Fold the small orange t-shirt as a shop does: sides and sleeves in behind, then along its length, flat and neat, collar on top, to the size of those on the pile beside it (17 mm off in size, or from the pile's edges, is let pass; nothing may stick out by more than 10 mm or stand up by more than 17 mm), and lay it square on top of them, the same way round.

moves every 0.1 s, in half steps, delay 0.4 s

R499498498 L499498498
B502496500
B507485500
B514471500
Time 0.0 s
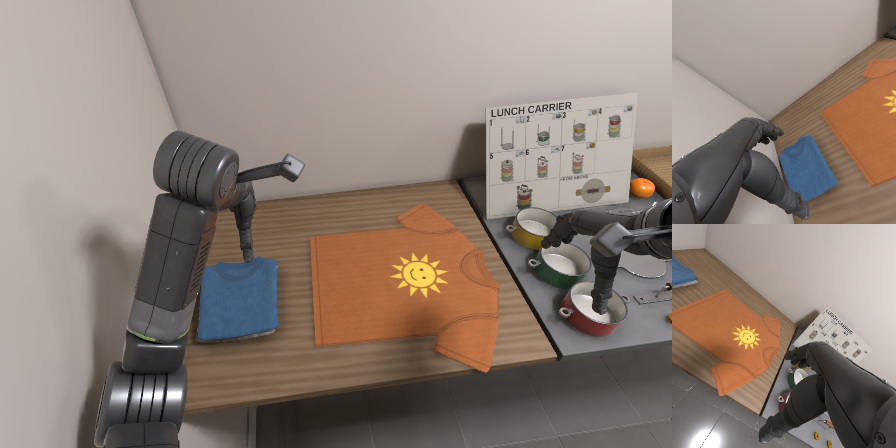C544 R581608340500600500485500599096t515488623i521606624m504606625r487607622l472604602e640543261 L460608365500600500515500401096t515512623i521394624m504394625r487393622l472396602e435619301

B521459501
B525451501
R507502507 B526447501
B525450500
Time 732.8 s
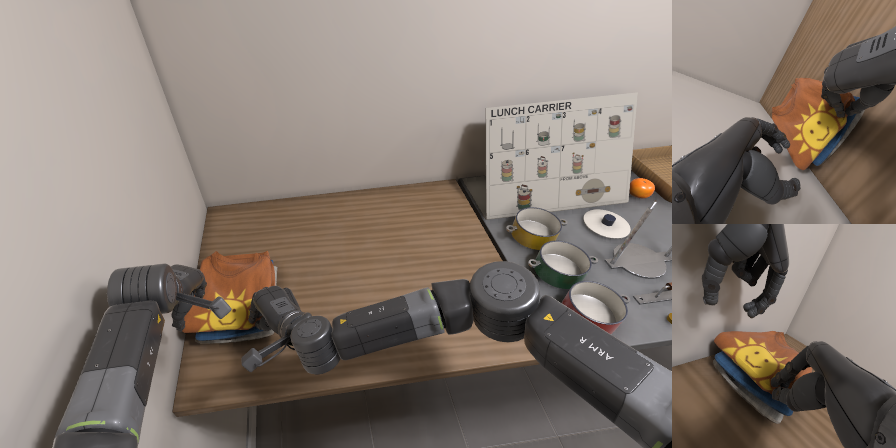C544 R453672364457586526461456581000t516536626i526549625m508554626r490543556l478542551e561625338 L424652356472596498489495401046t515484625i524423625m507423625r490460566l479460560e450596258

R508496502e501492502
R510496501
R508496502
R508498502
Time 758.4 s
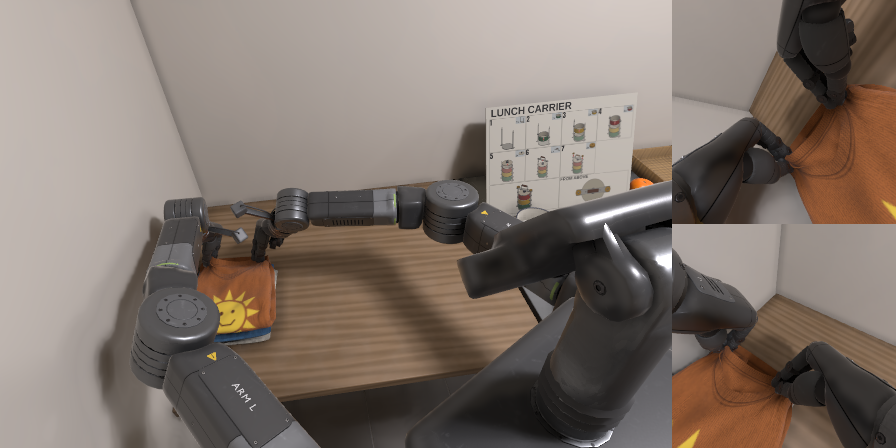C544 R447672407465590474473517595000t517545625i525549625m507546625r490540563l479539557e550622387 L417672405470594485490481402000t514459625i524449626m508452626r490457556l478458551e446606315

R500492504497500499500l500501498
R501494506l500501498
R501494506t498498499i498501500m499505500r499501501l500500501
R503494505t499497499i499502500r500500504l500499504
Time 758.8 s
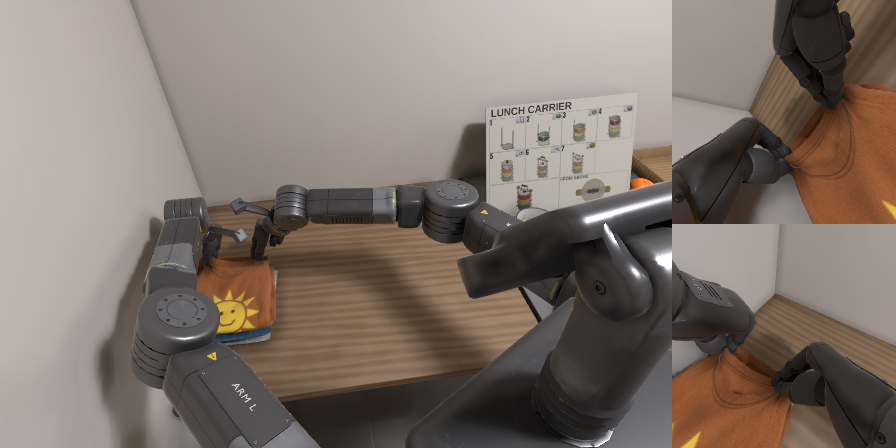C544 R447671407465590472474519595000t517545625i526549625m507546625r490540559l479540554e550622387 L417672405470594485490481402000t514459625i524449626m508452626r490457556l478458551e446606315

R502494503m498505501r500500506l501499505
Rt500501499i499499500m499502501l501499504
Rt500503498i499498499m499501500r500500502l501500501
Rt500503499i499497499r500500499l500500499
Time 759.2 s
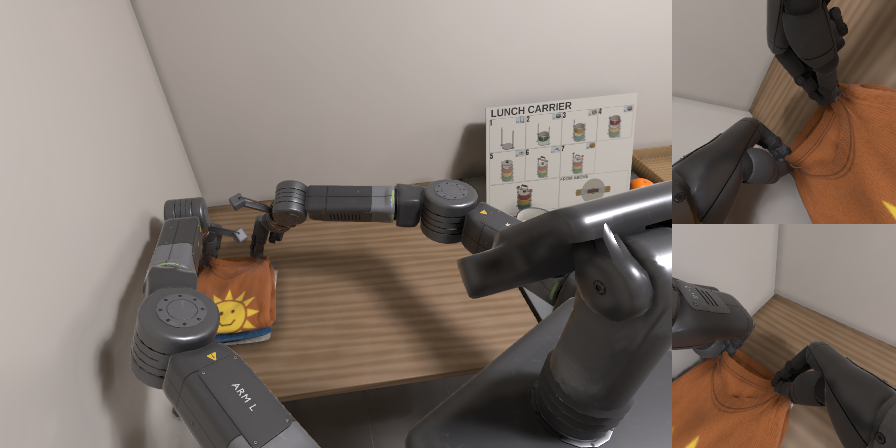C544 R447670409466589471474520594000t517545625i526550626m507546625r490541558l478541552e549621387 L417672405470594485490481402000t514459625i524449626m508452626r490457556l478458551e446606315

Rt500503499r500500498
Rl500501498
hold
R503496501r500501499
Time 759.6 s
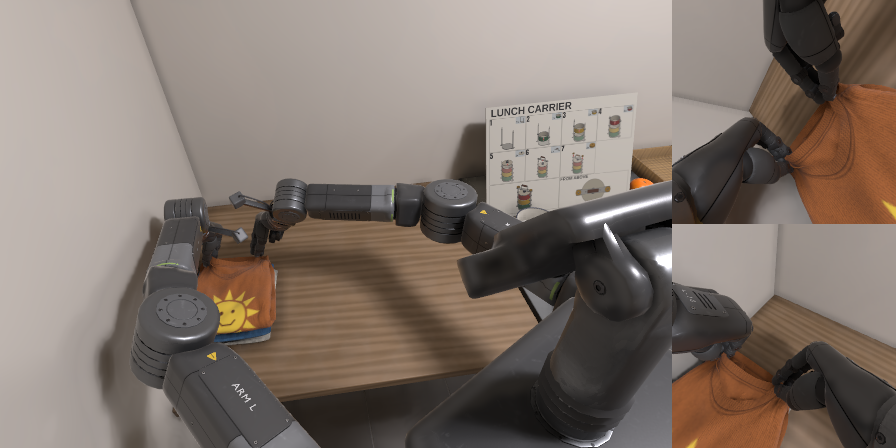C544 R446670409466589471474520594000t516544623i525552626m505549625r490541563l479539557e549621386 L417672405470594485490481402000t514459625i524449626m508452626r490457556l478458551e446606315

R503494501 L502496499
R504490502 L501496502
R504490502 L501494502
R503488505 L501494502
R503488505m500499500 L501494502
R502488503 L501496502
